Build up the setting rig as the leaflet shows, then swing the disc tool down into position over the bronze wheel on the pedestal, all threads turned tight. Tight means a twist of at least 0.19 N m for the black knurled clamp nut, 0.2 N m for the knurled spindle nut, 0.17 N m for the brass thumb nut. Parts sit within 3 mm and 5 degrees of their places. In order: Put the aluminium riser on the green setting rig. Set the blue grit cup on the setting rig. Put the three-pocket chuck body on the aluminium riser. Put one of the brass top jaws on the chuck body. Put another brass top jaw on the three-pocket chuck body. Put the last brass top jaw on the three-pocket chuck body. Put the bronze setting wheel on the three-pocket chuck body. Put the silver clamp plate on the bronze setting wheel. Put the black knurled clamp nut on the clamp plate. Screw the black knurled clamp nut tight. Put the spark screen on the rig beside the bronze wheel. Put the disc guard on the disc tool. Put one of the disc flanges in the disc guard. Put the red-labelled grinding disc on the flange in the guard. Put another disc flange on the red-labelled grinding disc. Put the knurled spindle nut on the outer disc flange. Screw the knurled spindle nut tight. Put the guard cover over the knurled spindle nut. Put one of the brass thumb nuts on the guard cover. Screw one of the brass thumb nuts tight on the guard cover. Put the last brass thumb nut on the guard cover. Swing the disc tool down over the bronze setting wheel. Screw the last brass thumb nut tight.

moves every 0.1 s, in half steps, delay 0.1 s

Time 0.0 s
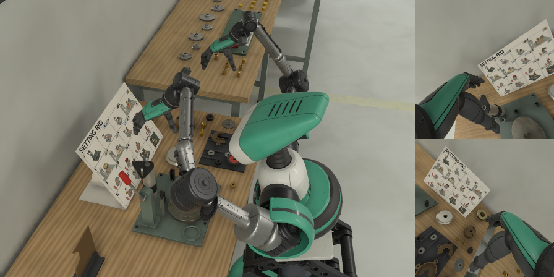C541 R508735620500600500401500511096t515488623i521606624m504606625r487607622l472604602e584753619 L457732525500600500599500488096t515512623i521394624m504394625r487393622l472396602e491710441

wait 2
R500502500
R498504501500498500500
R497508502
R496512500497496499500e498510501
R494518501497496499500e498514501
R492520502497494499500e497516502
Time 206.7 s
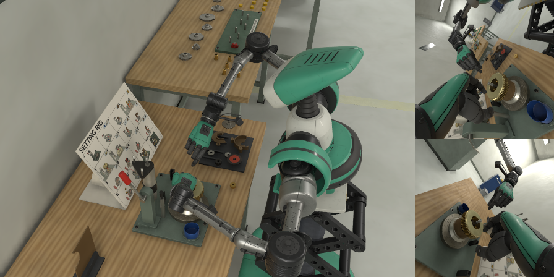C541 R487780540461591486484478404022t515521624i515573625m506543574r490541566l479539560e546727643 L479779496473591530469522407022t515479624i515428625m506457574r490460566l479461560e548738412

hold
hold
hold
Ri500501500
Rt500493501i500510501
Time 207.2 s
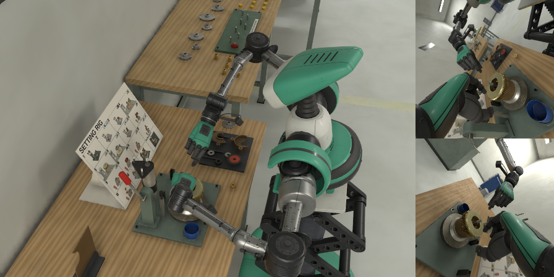C541 R487780540461591486484479404022t515521624i515573625m506543574r490541566l479539560e546726643 L478779496473591530469522407022t515479624i515428625m506457574r490460566l479461560e548738412

Rt500481501i500521501
Rt500473500i500527499
Rt500474498i500523497
hold
hold
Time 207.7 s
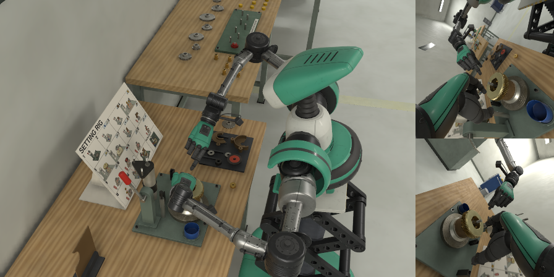C541 R487780540461591486484479404062t515495625i515601625m506544574r490541566l479539560e546726643 L478779496473591530469522407022t515479624i515428625m506457574r490460566l479461560e548738412

hold
hold
hold
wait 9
R511500535501500495500t500505501i500499500
R523502572505500488500t500511501i500493501
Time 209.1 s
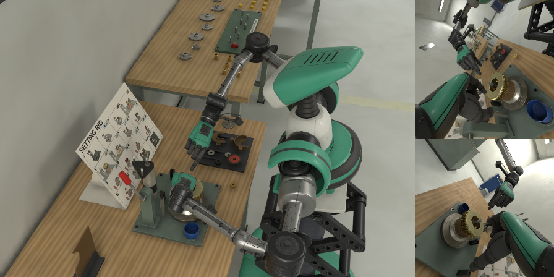C541 R487780541462591487484479403071t515488623i515605624m506544574r490541566l479539560e546726643 L478779496473591530469522407022t515479624i515428625m506457574r490460566l479461560e548738412

R535510606505502485500t500515501i500489501
R540522622505502485500t500513497i500490500e594526564
R543532632507502484500t500511491
R545536631507502484500t501512483i500493491
R544540629507502484500t501509486i501489484
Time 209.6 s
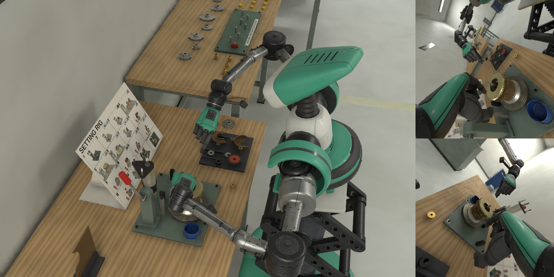C541 R496785569472596491480485403043t515509619i515590625m506544574r490541566l479539560e565732657 L478779496473591530469522407022t515479624i515428625m506457574r490460566l479461560e548738412

R544542629505502485500t501510490i501490483
R542542630505500485500t500504497i501491490
R545544631505500485500t500504499i500497497
R542546630505502485500t500503500i500497500
R541548629505502485500t500502499i501498499l500500499
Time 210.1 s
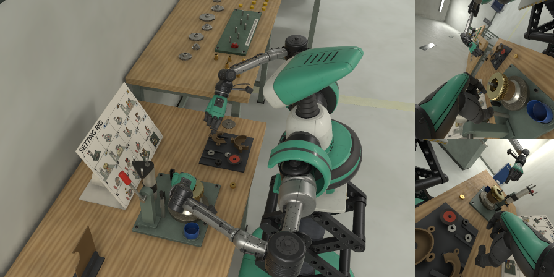C541 R508796601483598495478491403025t517519607i516575608m506544574r490541566l479539560e590740664 L478779496473591530469522407022t515479624i515428625m506457574r490460566l479461560e548738412

R541552629507502484500t500508498i501491497m500500498r500500498l500501498
R542554626507502484500t500500499i500499500m501500500r500499500l500501500
R538558616505502485500t500505499i501493498m500500499r500500499l500500499
R535558602504502486500t500496501i499503501m500500501r500500501l500500501
R527560579505500488500t500498501i500502501
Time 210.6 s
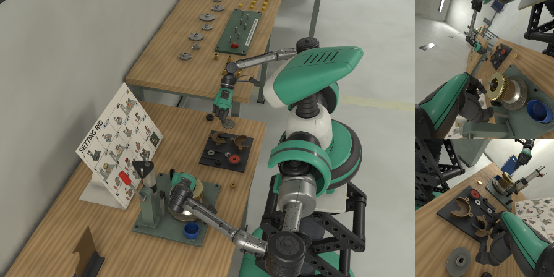C541 R519811634496600499475498403016t516525605i517568606m506544573r490540565l479539559e604743663 L478779496473591530469522407022t515479624i515428625m506457574r490460566l479461560e548738412

R519556554504500491500l500500501
R509536527
hold
R501500502
hold
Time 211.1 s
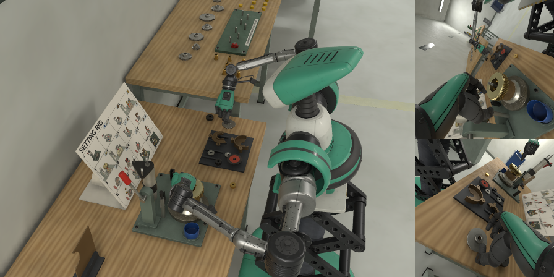C541 R522818642500600501475501403021t516522606i517572608m506544574r490540566l479539560e602743663 L478779496473591530469522407022t515479624i515428625m506457574r490460566l479461560e548738412

hold
R502516499
R503530498
R503534498
R502526499
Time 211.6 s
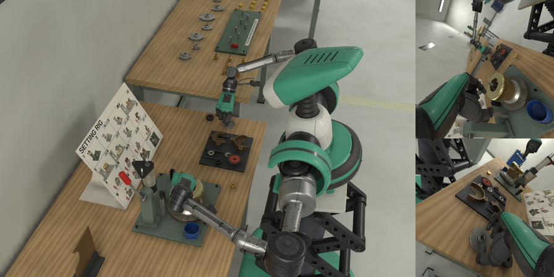C541 R523822641501600501475501403021t516522606i517572608m506544574r490540566l479539560e602744663 L478779496473591530469522407022t515479624i515428625m506457574r490460566l479461560e548738412

R502514499500502500500
R502506499
hold
Rt501503500i500497500
Rt501508500i501492500
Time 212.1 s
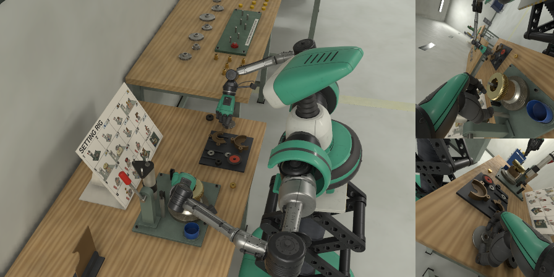C541 R523825641501600501474501403020t517522606i517571608m506544574r490540566l479539560e601744663 L478779496473591530469522407022t515479624i515428625m506457574r490460566l479461560e548738412

Rt501511500i501488500
Ri500496500
Rt500499499i500500499r500500499l500500499
Rt500502497i501497497m500500497r500500497l500500497
Rt500504497i501493496l501500497
